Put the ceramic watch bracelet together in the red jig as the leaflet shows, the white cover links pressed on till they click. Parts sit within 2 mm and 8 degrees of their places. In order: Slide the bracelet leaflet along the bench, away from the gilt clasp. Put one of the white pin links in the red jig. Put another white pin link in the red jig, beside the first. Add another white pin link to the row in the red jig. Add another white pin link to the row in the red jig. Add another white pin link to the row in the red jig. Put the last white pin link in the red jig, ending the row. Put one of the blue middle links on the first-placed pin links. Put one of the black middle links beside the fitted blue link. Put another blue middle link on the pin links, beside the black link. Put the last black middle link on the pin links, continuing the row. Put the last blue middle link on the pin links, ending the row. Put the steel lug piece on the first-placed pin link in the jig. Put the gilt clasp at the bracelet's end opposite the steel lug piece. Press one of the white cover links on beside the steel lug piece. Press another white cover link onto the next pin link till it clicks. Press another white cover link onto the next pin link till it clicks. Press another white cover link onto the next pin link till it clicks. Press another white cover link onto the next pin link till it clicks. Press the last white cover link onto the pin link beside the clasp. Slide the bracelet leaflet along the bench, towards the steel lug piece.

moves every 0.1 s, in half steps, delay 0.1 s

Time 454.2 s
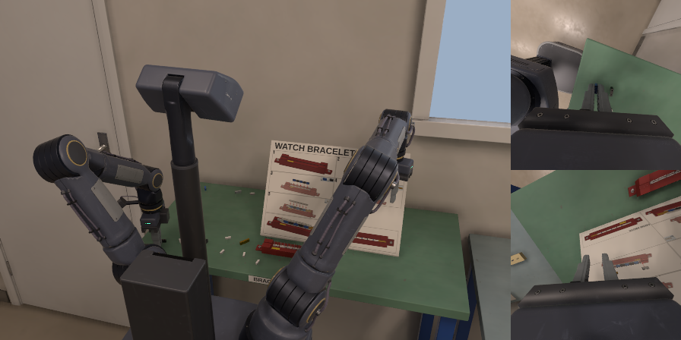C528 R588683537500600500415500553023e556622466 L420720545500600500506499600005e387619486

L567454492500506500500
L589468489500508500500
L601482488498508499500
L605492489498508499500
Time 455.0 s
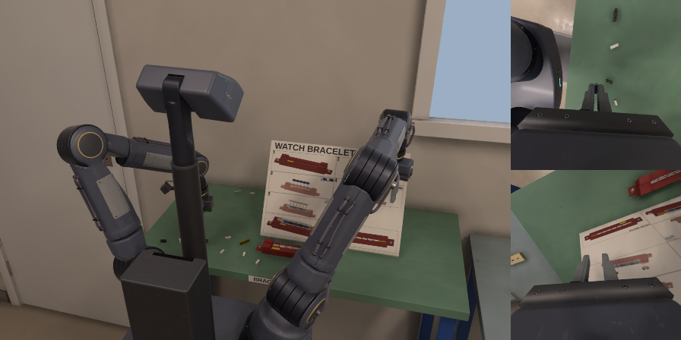C528 R589683537500600500415500553023e556622466 L459710541499600501517500599005e402616505

L605500489499508497500e579494543
L603500489501508498500
L603500489501508498500
L600500490501508498500
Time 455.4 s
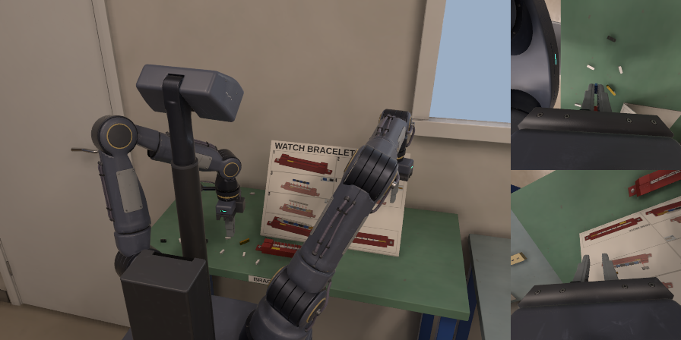C528 R589683537500600500415500553023e556621466 L482710539500600500522500597005e420616514

L598500489501508498500
L591500490501506498500
L581500491499506497500
L567502492
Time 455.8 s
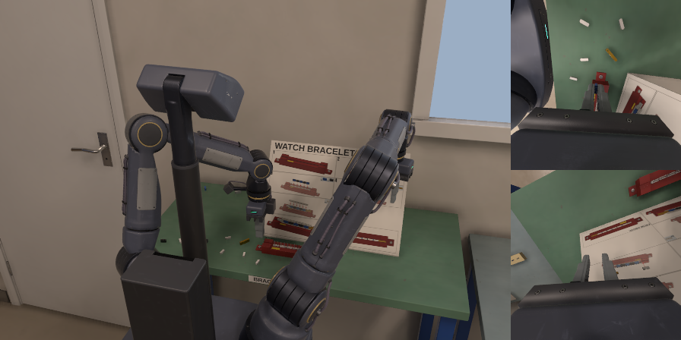C528 R589683537500600500415500553023e556621466 L503711537500600501527499596005e436619519

L547506494500504500500
L527510497
L513510498
L501506498
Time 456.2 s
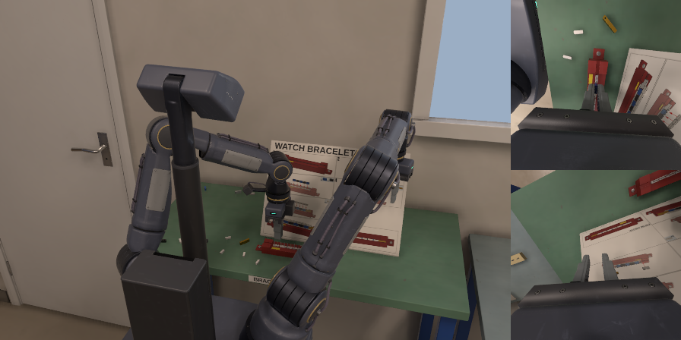C528 R589683537500600500415500553023e556621466 L513712537500600500530500596005e443621521

L497504498
hold
hold
hold
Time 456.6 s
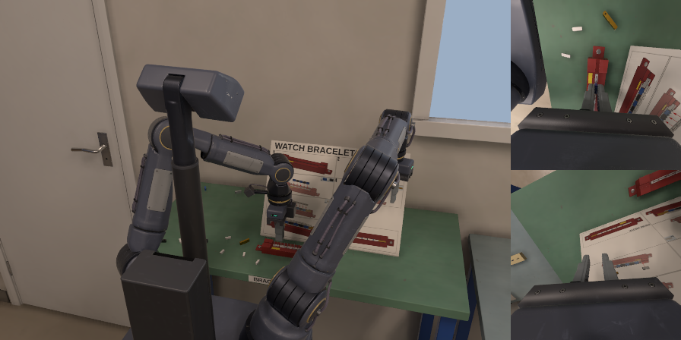C528 R589683537500600500415500553023e556621466 L512713536500600500530500596005e443621521

hold
hold
hold
hold
hold
hold
L497498498
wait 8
L497502501
L497504501
L498506499
L498506499
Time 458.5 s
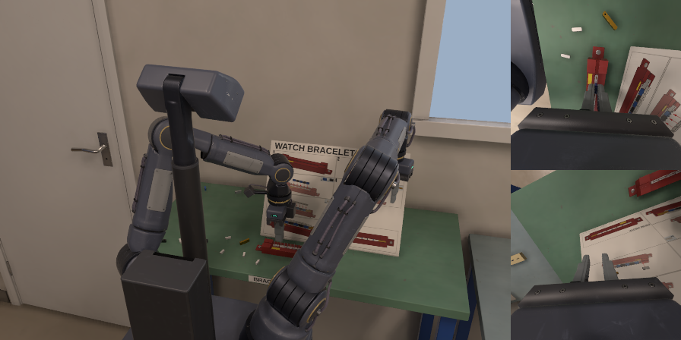C528 R589683537500600500415500553023e556621466 L512714537500600500530500596005e443621521

L498506499
L497506498
L497504498
hold
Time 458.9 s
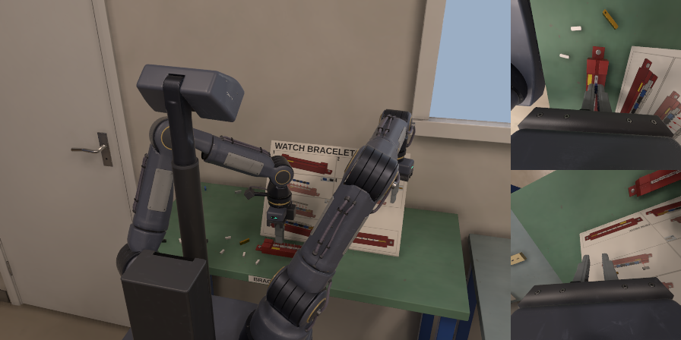C528 R589683537500600500415500553023e556621466 L512716536500600500530500596005e444621521

hold
L498504499
L498508499
L497510498
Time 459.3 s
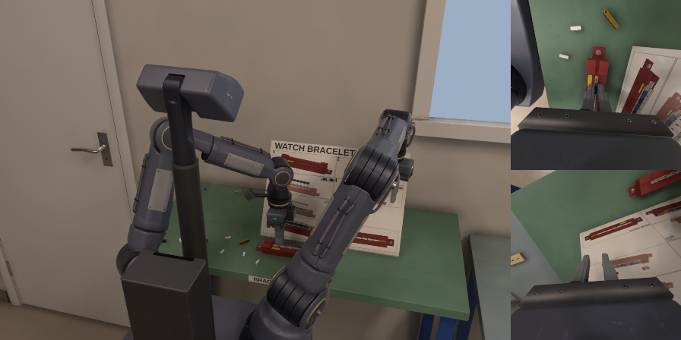C528 R589683537500600500415500553023e556621466 L513717537500600500530500596005e444622522

L497510498
hold
L497502501501500498518
hold
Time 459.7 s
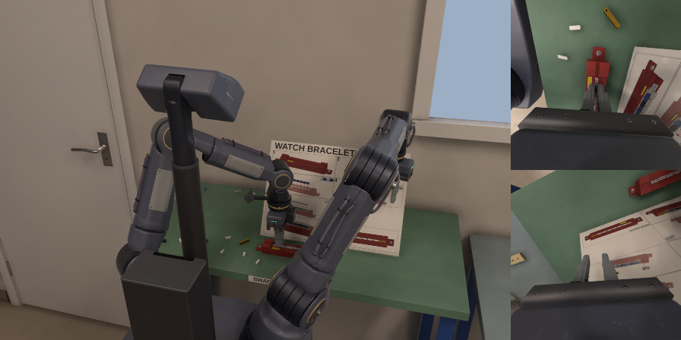C528 R589683537500600500415500553023e556621466 L512718537500600500530499595005e445622522

hold
hold
hold
hold
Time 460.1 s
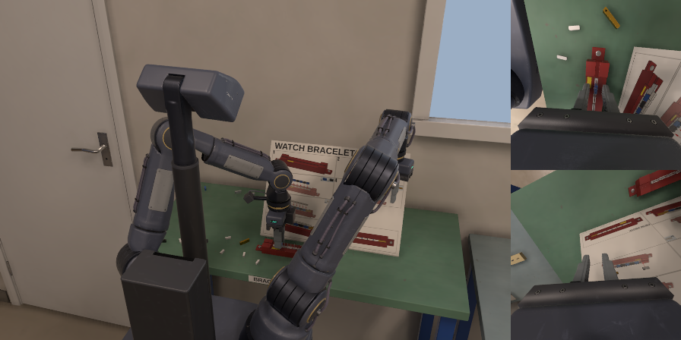C528 R589683537500600500415500553023e556621466 L512718537501600501530499596023e445622522

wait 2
L498484499
L494470499
L471464502500502500500
L445468508500504500500
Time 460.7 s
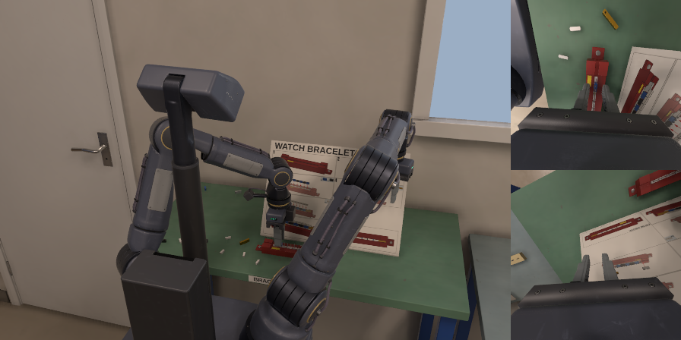C528 R589683537500600500415500553023e556621466 L512714537501600501530499595023e441620521

L419478514500506500500
L402488518500508500500
L397494520499508502500
L395498519499508502500
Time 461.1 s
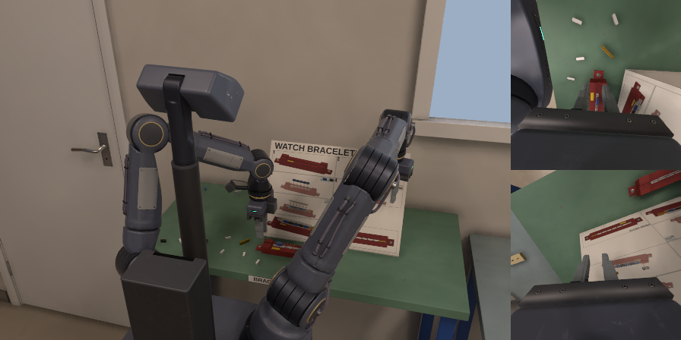C528 R589683537500600500415500553023e556621466 L494710540501600501534499594023e424617518

L398500518500506500500
L397498520500506500500
L397498520499508502500
L397500520501508503500
